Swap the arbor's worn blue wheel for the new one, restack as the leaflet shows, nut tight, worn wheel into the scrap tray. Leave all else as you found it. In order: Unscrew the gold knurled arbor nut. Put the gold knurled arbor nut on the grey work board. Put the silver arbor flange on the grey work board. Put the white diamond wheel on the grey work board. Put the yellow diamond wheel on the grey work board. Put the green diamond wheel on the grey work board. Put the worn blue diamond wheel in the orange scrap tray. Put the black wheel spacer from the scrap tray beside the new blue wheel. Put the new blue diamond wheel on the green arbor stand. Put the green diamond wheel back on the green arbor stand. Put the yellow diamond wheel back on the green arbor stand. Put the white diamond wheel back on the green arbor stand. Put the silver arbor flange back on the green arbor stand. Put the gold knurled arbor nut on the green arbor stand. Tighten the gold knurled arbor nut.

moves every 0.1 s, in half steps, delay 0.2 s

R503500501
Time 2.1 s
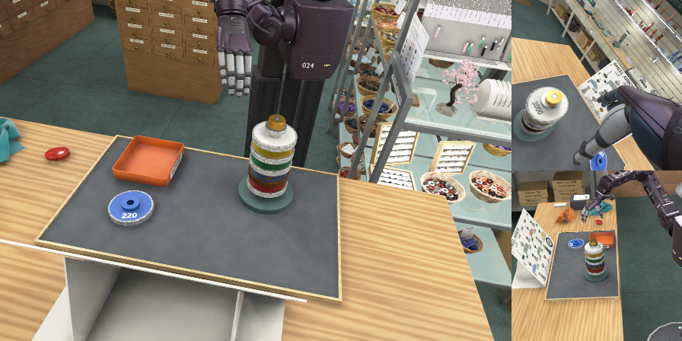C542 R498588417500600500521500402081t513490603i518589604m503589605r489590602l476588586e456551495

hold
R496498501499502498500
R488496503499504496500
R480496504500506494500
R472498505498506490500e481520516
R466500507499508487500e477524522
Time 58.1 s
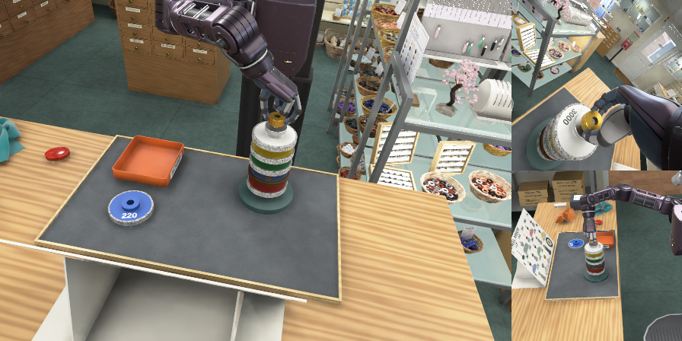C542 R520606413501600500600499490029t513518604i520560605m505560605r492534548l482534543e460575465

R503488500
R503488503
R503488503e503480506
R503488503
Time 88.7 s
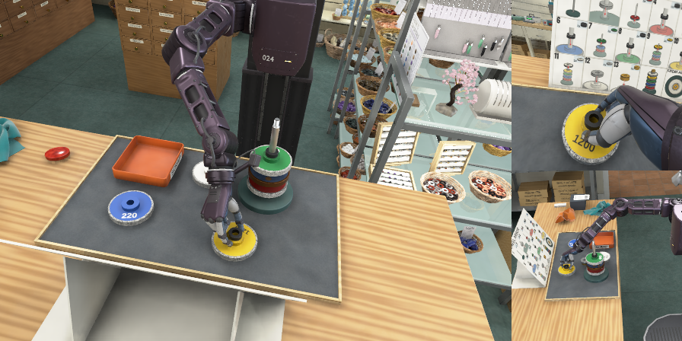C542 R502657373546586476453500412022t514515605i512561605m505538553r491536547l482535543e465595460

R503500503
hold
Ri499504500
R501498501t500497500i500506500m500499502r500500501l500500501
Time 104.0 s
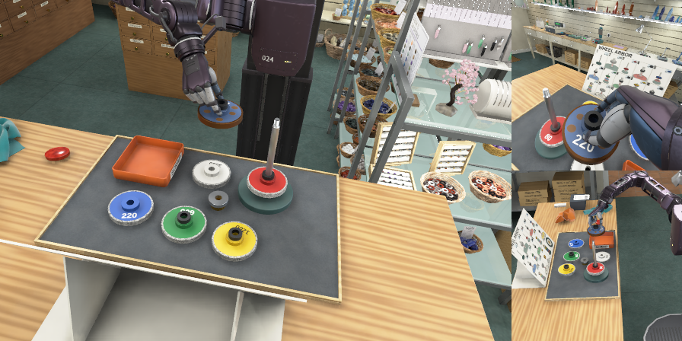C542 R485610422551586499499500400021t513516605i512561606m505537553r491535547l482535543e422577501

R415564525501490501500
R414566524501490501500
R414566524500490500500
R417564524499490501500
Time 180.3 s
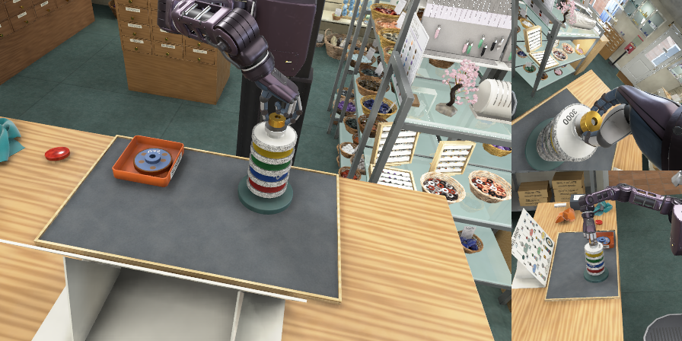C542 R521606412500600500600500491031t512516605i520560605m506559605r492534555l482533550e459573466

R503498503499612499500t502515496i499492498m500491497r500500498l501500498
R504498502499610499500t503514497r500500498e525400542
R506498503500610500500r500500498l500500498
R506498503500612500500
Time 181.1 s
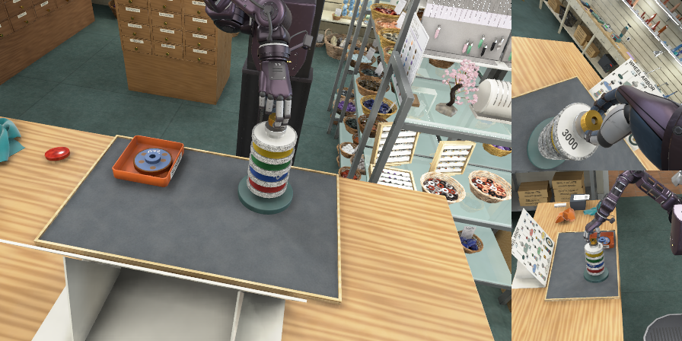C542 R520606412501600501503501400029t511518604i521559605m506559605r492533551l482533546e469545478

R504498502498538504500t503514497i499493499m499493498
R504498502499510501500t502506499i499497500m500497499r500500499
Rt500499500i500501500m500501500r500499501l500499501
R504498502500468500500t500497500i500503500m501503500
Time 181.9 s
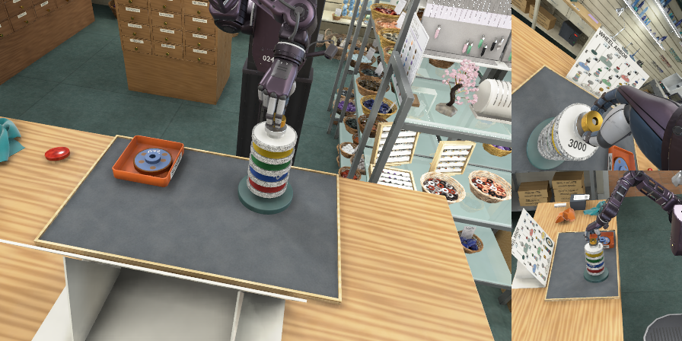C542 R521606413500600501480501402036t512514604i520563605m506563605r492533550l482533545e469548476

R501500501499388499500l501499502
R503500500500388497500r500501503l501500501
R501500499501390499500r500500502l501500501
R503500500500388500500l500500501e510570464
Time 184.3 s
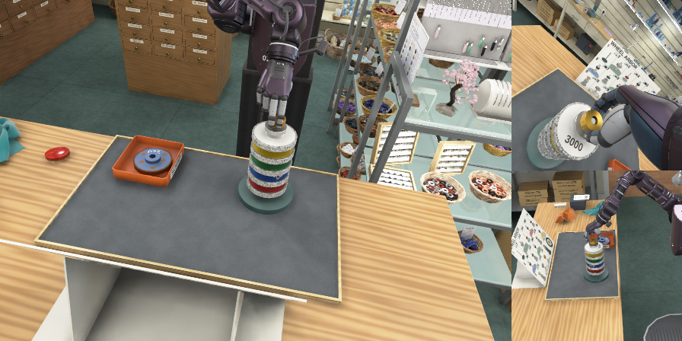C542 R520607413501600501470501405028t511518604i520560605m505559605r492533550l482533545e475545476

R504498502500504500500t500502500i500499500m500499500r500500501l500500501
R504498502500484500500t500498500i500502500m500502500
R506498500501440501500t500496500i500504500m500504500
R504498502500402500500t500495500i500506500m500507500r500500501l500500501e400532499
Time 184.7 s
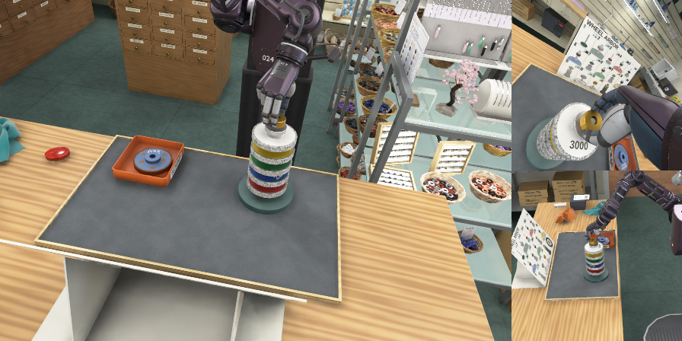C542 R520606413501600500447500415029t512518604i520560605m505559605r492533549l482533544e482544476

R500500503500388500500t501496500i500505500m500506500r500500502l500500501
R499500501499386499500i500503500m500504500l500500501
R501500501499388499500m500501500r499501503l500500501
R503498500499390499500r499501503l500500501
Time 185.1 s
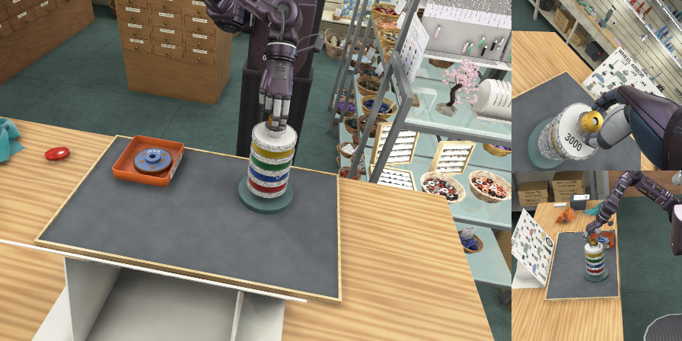C542 R520606413500600501513501401041t512513604i520566605m505567605r492533551l482533546e461553475

R503500500500390500500m500499500l500500501
R500500500500388500500r500500502l500500501
R500500500501386499500l500500501e530558462
R504500502501396499500t500505500i500495500m500495500r500500502l501499503
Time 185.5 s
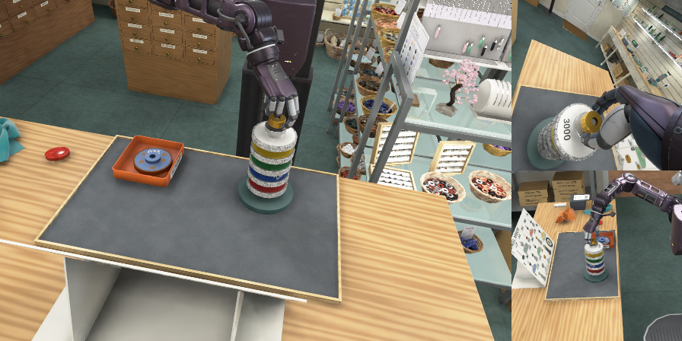C542 R520606413499600500574501432042t512512604i520567605m505567605r491534553l482533547e454566472

R507498502499436499500r500500501
R506500503499474499500t500505500i500495500m500495500e517500492
Rt500504500i500495500m500495500
Rt500499500i500495500m500495500
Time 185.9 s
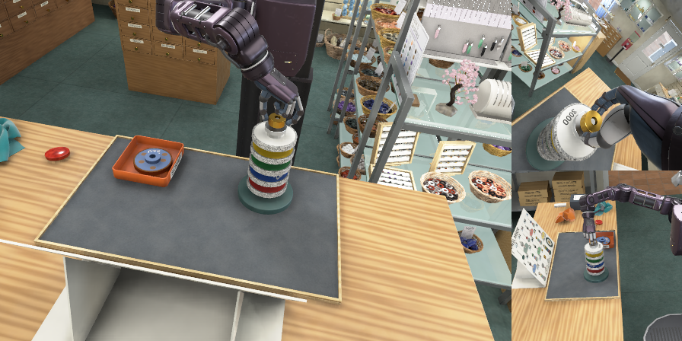C542 R521606412500600500600500494035t512515604i520563605m505563605r491534555l482532550e461576465

R501500501500500503500t501500500i499500500m500499500
Rt501506499i499498499m500497499r500500499l500501499
Rt501513498i499495499m500495498r500500497l500500498
Rt501515497i499493499m500493498
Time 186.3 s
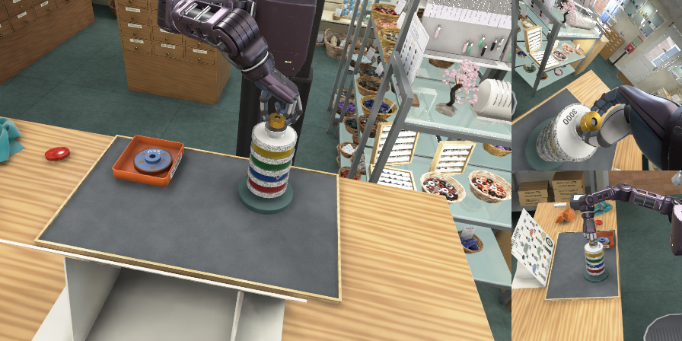C542 R521606412500600500600500496032t512515604i520560606m505560606r491534556l482532550e461574465

Rm500493497l501500498
Rt501514497i499491498m500491497r500500498l501501498
R501500504r500500498
Rr500500498l500500498
Rr500500498l500500498
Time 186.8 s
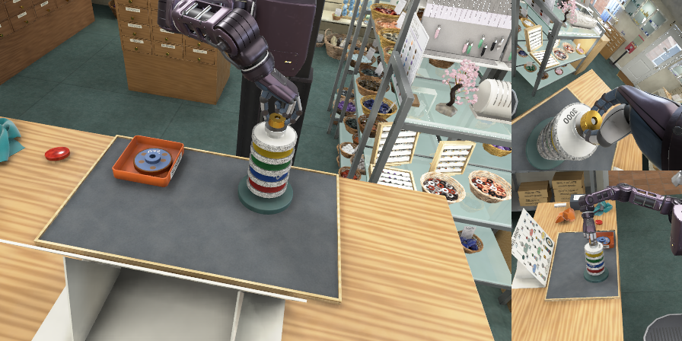C542 R520606412500600500600500496029t513518604i520560605m505560605r492534552l483533547e462574465

hold
Rr500500498l500500498
R500500503500528500500
R500500503500574500500
R500500503500604500500r500501499l500501499
R500500503500612500500e481418547
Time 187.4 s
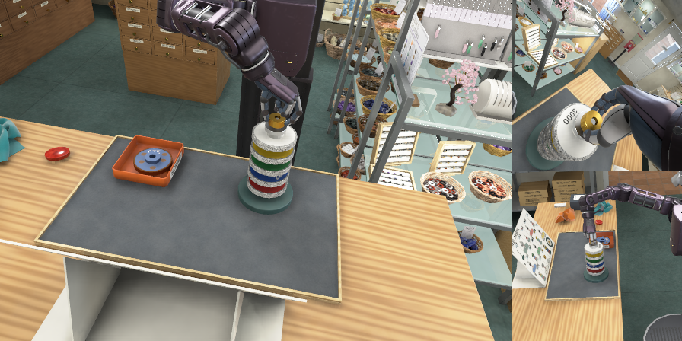C542 R520606412500600500599500489029t512518604i520560605m506559605r492534549l482533544e460574466

R501500504500612500500
R501500504499612499500
R503500503499610499500t504514497r500501499l500501500e573408531
R501500504499614501500e588430514
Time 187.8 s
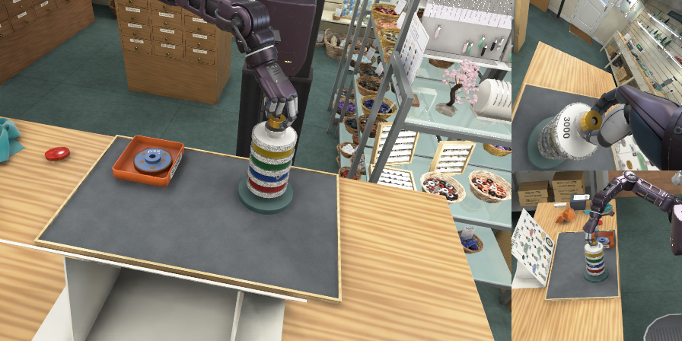C542 R520606412499600501564501423029t511519604i520560605m506560605r492535548l482534543e456558474

R501500504500618503500e584470492
R503500503499618501500
R503500503499596501500e590490489
R503500503499552501500
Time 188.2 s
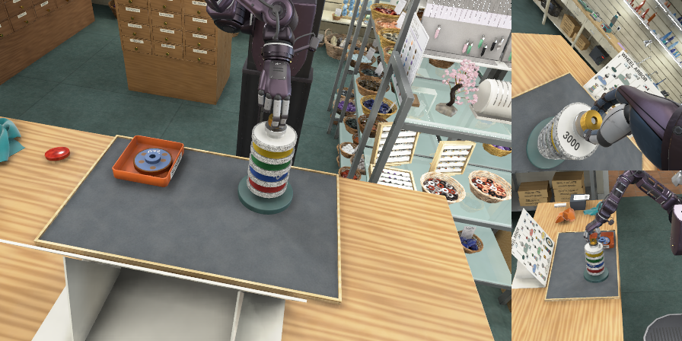C542 R520606413500600501489501401029t513519604i520560605m506560605r492536547l482535543e471545477

Rt501508499i499495499m500496499
Rt500501500i500499500m500499500
R501500501501480501500t500498500i500502500m500502500
R503500503501436501500t500496500i500504500m500504500
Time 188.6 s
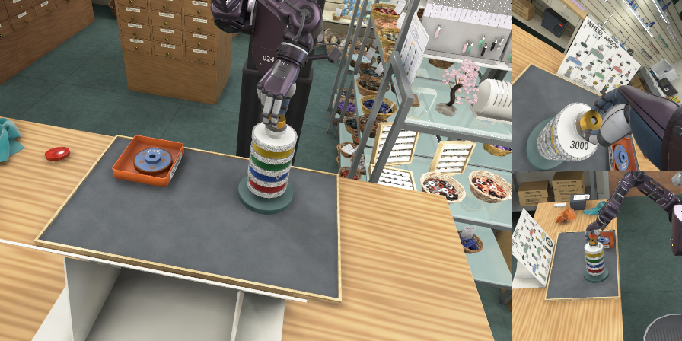C542 R520606413501600500447500415029t513518604i520560605m506560605r492536547l482535543e482544476

R503500503500402500500t500495500i500506500m500506500r500500501l500500501e397532499
R500500503499388499500m500505500l501498502
R499500501499386499500i500502500m500503500r500499505l500499502
R500500500499386499500r500499503l500499504
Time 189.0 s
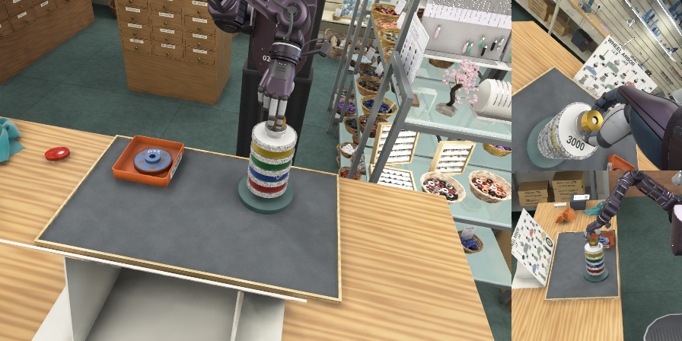C542 R521607413500600501484501401037t513515605i520564605m506564605r492536548l482535543e471547476

R501498499499390499500l500499504
R503498500500390500500r500500502l500500503
R503498500500388500500e500578465
R503500500501386499500l500500501e532562461
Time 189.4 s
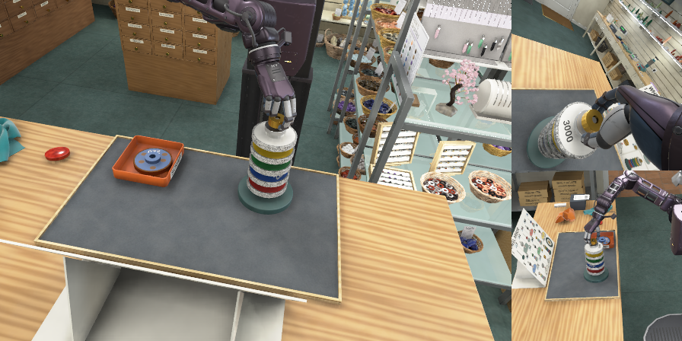C542 R520607413499600500561500420042t513512605i520566605m506567605r492535551l482533547e454562473

R503500500500398497500t500505500i500495500m500495500r500499503l501499502
R504500502500438497500
R503500503500476500500t500505500i500495500m500495500
Rt500505500i500495500m500495500
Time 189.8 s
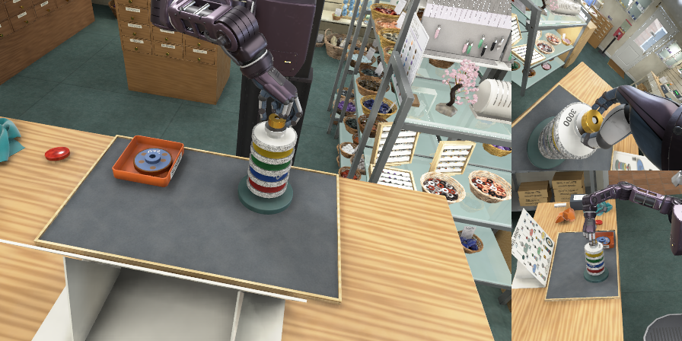C542 R520607412500600500599500485040t513513605i520565605m506566605r492534553l482533549e459575466

Ri500495500m500495500
Rt500504500i499500500m500499500
R501500501500514500500t500504499i499498499m500497499l500500499
R501500501499556501500t501510498i499495499m499494498r500500498l500500498e463472525
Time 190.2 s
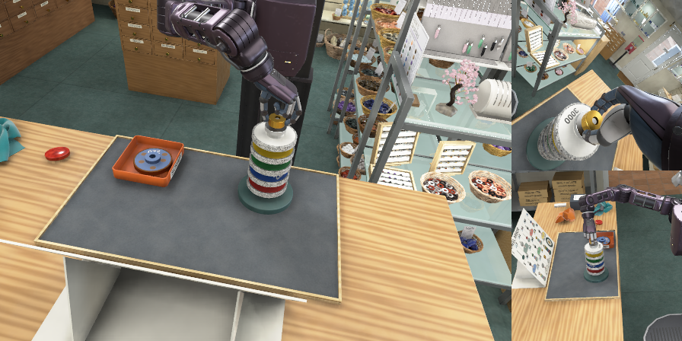C542 R520607413500600500600500496031t513518605i520560606m506561606r492533555l482532550e461576464

R501498501499594501500t501515496i499491498m499491497
R503498503500610500500r500500497l501500498e468422548
R501498501500612500500t501515496i499491498m500491497l501500498
R501498501499612499500r500500498
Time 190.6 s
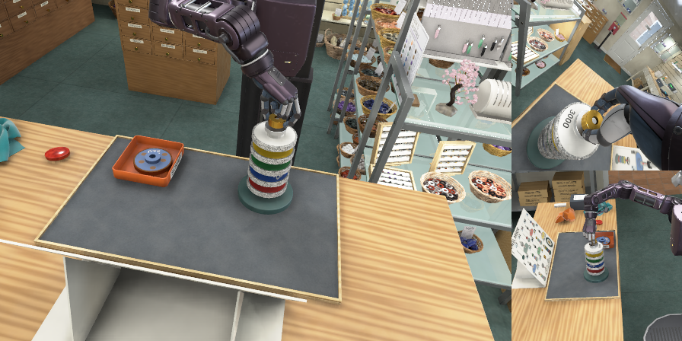C542 R520607413499600500592501461029t513519604i520560605m505561606r492533554l482532549e455571469

R503498503499610499500r500500498l500500498
R501498501500612500500r500500498l500500498
R501498501500614503500
R501498501500618503500r500500498l500500498e598468492
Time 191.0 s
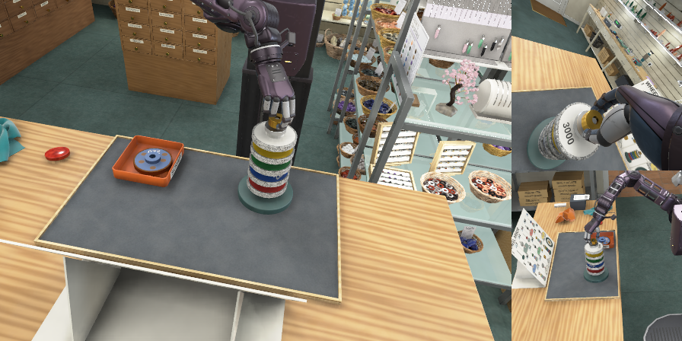C542 R520607413501600501537500407029t513519604i520560605m505561605r492533552l483532547e460553476

R501498501499610501500e600482491
R501498501499570501500
R500498503499528501500t500511498i499494499m500494498l500501499
Rt500504500i500498500m500498500l500501500
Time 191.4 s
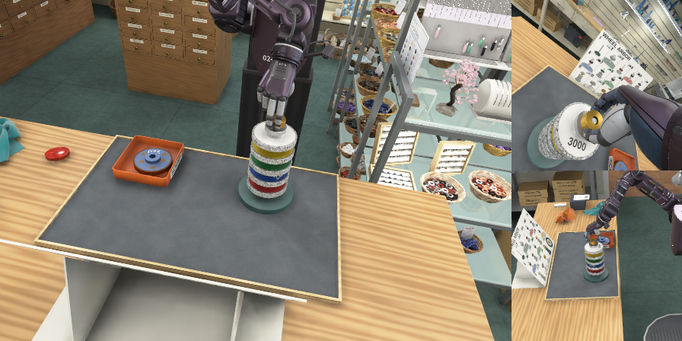C542 R520607412500600500452501413029t513519604i520560605m505560605r492533549l482533544e482544476

R500498503500492500500t500499500i500501500m500501500r500500501l500500501
R501498504500454500500t500498500i500504500m500504500
R501500504500412500500t500496500i500506500m500505500e405526499
R500500503500390500500t500494500i500506500m500505500r500500503l500500501
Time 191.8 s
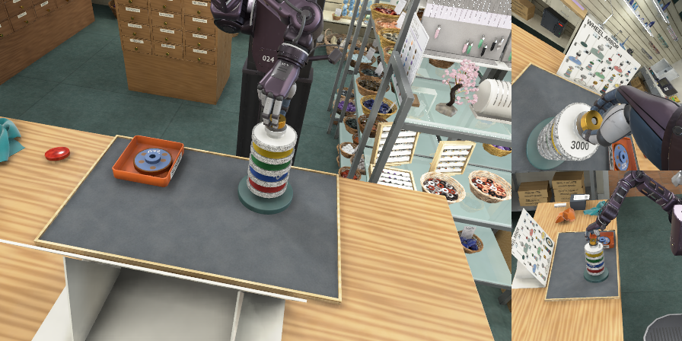C542 R521607412500600500452500412032t513517605i521561605m506562606r492533549l482533545e479545476

R499500501500382500500t500496500i500503500m500503500l500500501
R501498501499384499500m500501500l500501503e412564496
R503498500499386499500r500500502l500500503
R503498500499390499500
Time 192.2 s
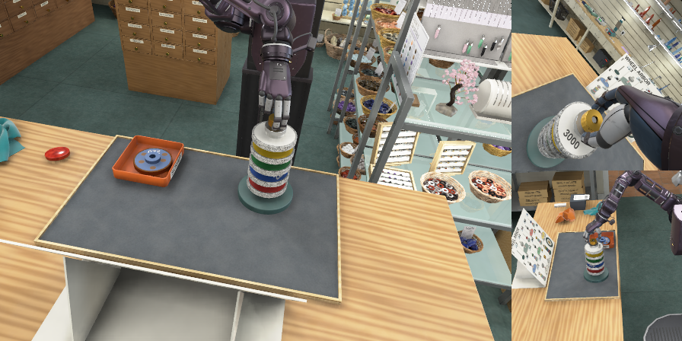C542 R520607413499600501516501401042t513513605i521566605m506567606r492533552l482533546e463552476

R501500499501388499500i499500500
R501500499501388499500r499501502l500500502e518572460
R504500502500388497500t500504500i500496500m500496500
R506500503497420497500t500505500i500495500m500494500e541528471
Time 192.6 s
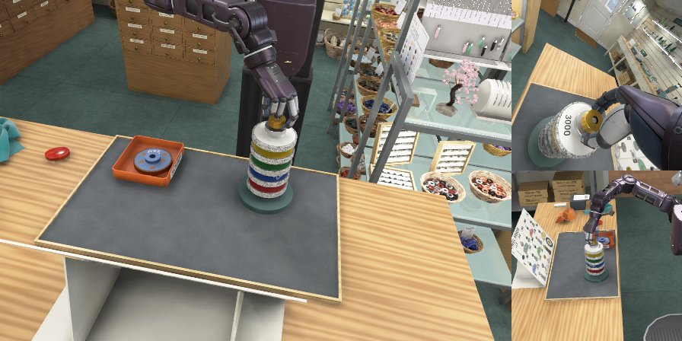C542 R520607413499600500582501443042t513512605i520566605m506567606r492533554l482533548e454568471

R504500502499464499500i500495500
Rt500505500i500495500m500494500
Rt499505500i500495500m500494500
Rt499500500i500499500m500499500
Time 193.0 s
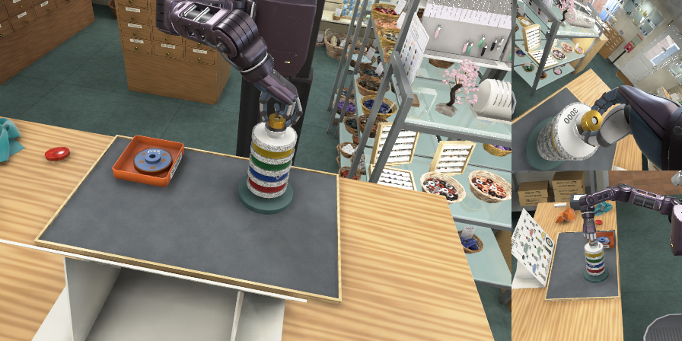C542 R520607412500600500600500496033t513516605i520562605m506562606r491534555l482533550e461575465

R501500501501504501500t500505499i499497499m500496498l501500499
R501500501501538501500t501512497i499495498m499494497r500500497l501500498
R501500501499582501500t501516496i499493498m499492497
R501498504497606500500l501500498
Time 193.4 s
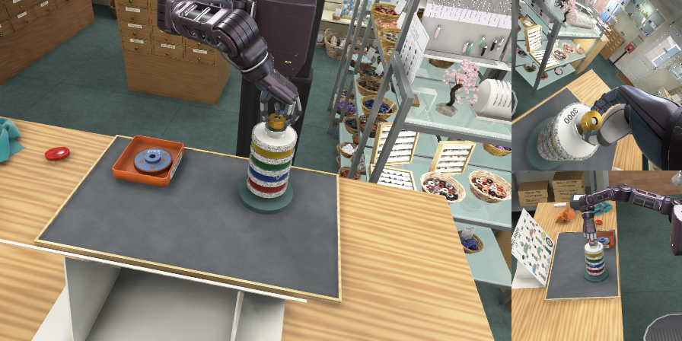C542 R520607413500600501600500492031t513517605i520560605m506560606r491534555l482533550e459574466

R503498503499610499500i499492499m500492498r500500498l500500498e485416546
R501498501501610499500m500491498r500500498
R503498503500610500500r500500498l500500498
R503498503499610501500
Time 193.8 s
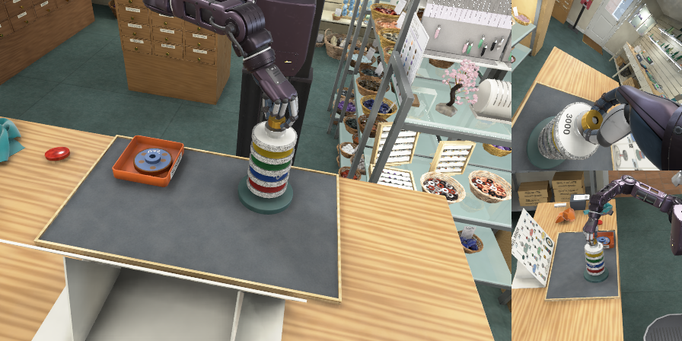C542 R520607413499600500575501434029t513519604i520560605m505560605r492534552l483533547e454564472

R501498501499614501500t502514497m500491497r500500498l501501498
R501498501499616501500
R501498501499618501500
R501498501499586501500r500501498l500500498
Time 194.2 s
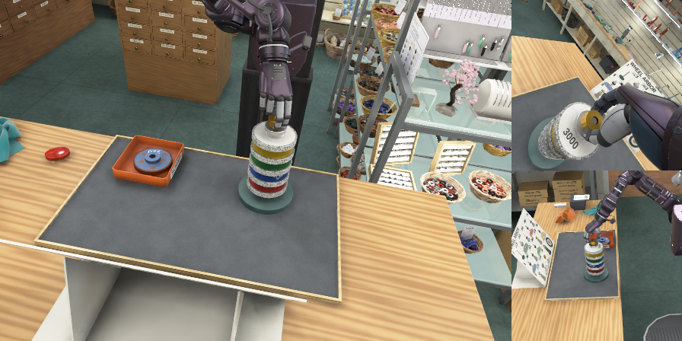C542 R520607413500600501505501400029t513519604i520560605m505560606r492534550l482533545e467547477

R501498501499542501500
R500498503t501513498i499494499m500493498l500501499
Rt502510498i499495499m500494498r500501499
Rt501511498
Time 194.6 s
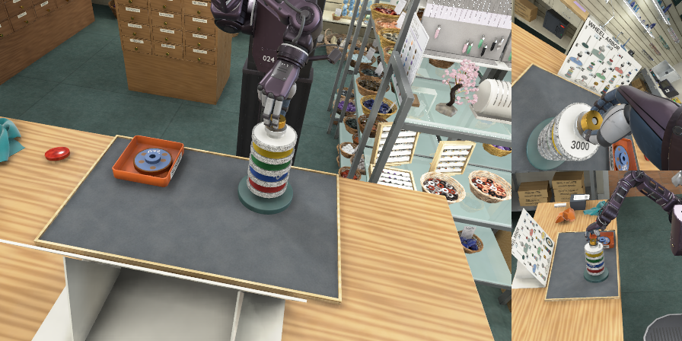C542 R520607412500600500447500415029t513518604i520559605m505560605r492534548l482534543e482544476

Rt500505499i500497499m500497499
Rt499500500i500501500m499500500r500499500l500499500
R500500503500472500500t500498500i500502500m500502500
R503500503501428499500t500496500i500504500m500504500
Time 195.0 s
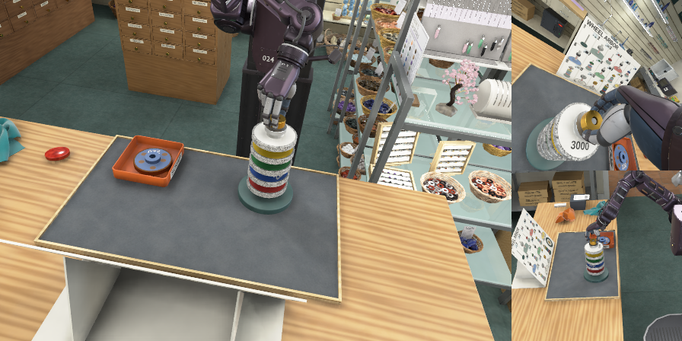C542 R520607412500600500447500415030t513517605i520560605m506560605r492535547l482535543e483544476

R500498503501396499500t500494500i500506500m500507500r500500502l500500501
R500498503500384500500t500496500r500500505l500499504
R501500501500384500500
R503500500500386500500m500500499
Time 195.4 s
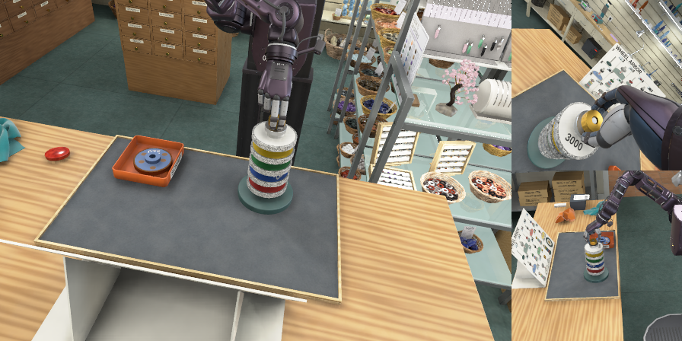C542 R520607413500600501498501400040t513513605i520565605m505566606r492534549l482534544e470547476

R501500499499390499500m500499500r500500502l500500501
R503500500499390499500t500501500m500499500l500500501
R501500501500388497500r500500502e503578462
R503500500501388499500l501500501
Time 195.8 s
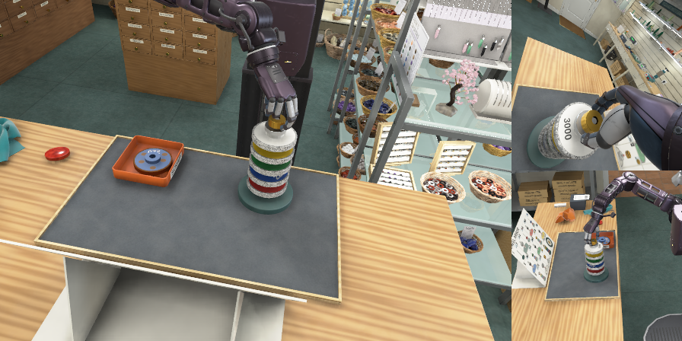C542 R520607413499600500571501430043t513512605i520567605m505567605r492534553l482533547e454562473

R504500502500406497500t500505500i500495500m500495500r500500502l501500502e549536464
R506500503499446499500
R503498503499482501500t500505500i500494500m500495500
Rt500505500i500494500m500495500l500500501
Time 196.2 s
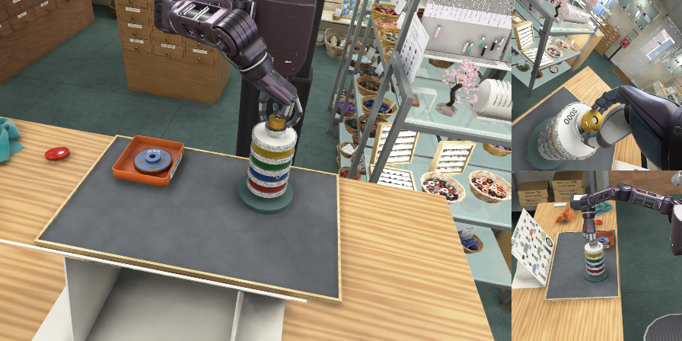C542 R520607412501600500600499493037t513514605i520564606m505564605r492534555l482533549e459575465

Rt500505500i500494500m500495500
Rt500502499i499498499m500498499
R501498501500522500500t500508498i499496499m500496498r500500499l500500499
R501500501500566500500t501514496i499494498m500494497r500500497l500500498
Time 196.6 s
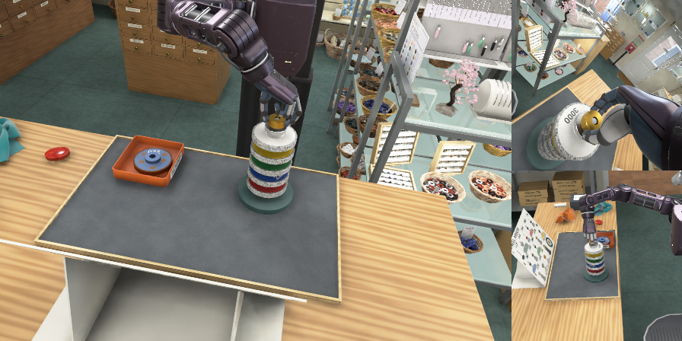C542 R520607413500600500600500496031t513517605i521560606m505560606r492534556l482533550e461575465

R501498504500600500500t501516496i499493498
R501498504500610500500i499492498m500493498l501500498
R503498503500610500500t502514497i499491498r500500498l501500498e506408543
R506498503500608500500t503514497r500500498
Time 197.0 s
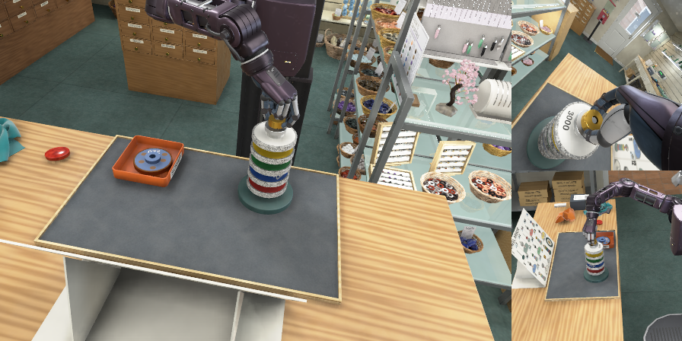C542 R520607413500600500586501448029t512519604i520561605m505561605r492534553l482533548e455570469

R504498502500612500500r500500498l500500498
R503498503499614501500
R503498503499616501500t504514497r500500498l500500498e587456497
R503498500499618501500
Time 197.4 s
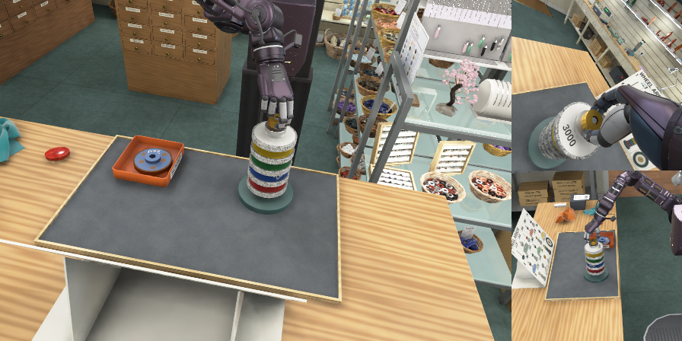C542 R520607413501600501523501403029t512519604i521560605m506560605r492534551l483533546e461552477

R503498500499604501500
R503498503500560503500r499501498l500501499
R503498503500522503500t502510498i499495499m500496499r500500499
Rt501502500i500499500m500499500r500500501l500500501
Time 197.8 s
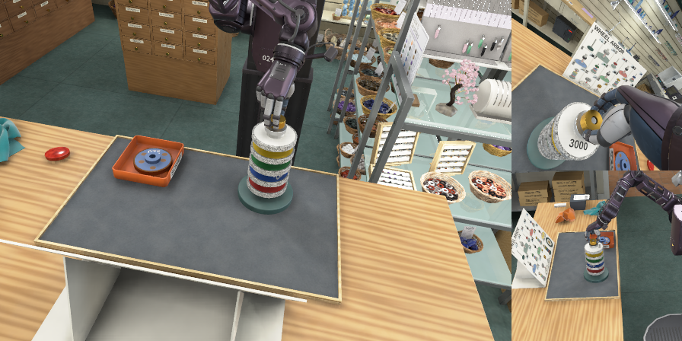C542 R520607413501600500451500413029t513518604i521560605m506559605r492534549l482533544e478546475

R501498501500488500500t500498500i500502500m500501500l500499501
R503498500500446500500t500496500i500504500m500504500r500500501
R501498501500406500500t500495500i500505500m500506500
R500500503500388500500i500505500m500506500r500500502l500500502e401534506
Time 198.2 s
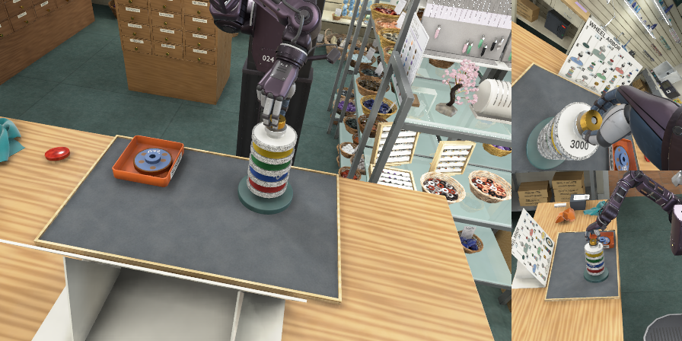C542 R520607412500600500462500408033t513516605i521562605m506562605r492534550l482533545e477546475

R500500503500384500500i499503500m500503500r500499502l500500503
R503500503500386500500r500499503
R503500500499388499500r500500502
R501500499499390499500r500500502l500500501
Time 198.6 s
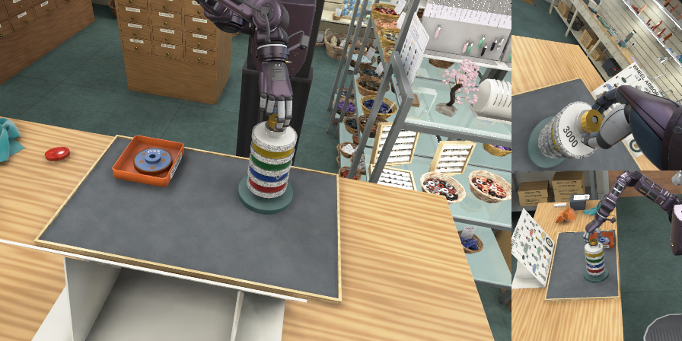C542 R520607413499600501531501405042t513512605i520566605m506567605r492533552l482533547e462552476

R501500499500388500500l500500501
R503500500501386499500r500500502l500500501e525570459
R504500502501394499500t500505500i500495500m500495500l501500502
R506500503499430499500e541522474
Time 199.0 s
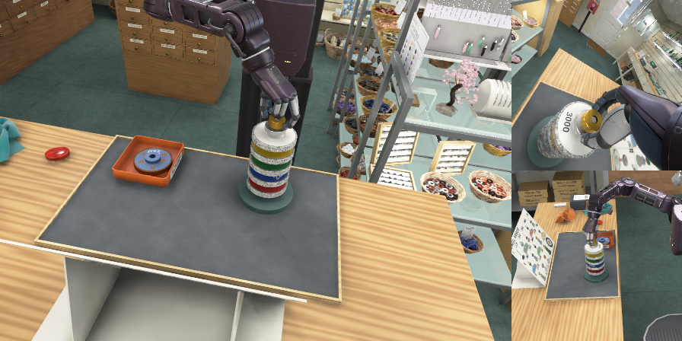C542 R520607412499600500594501465042t513512605i520567605m506567605r492533554l482533549e456573468

R504500504500472500500t500505500i500495500m500495500
Rt500505500i500495500m500495500
Ri500495500m500495500
Rt500500499i500499500m500499500
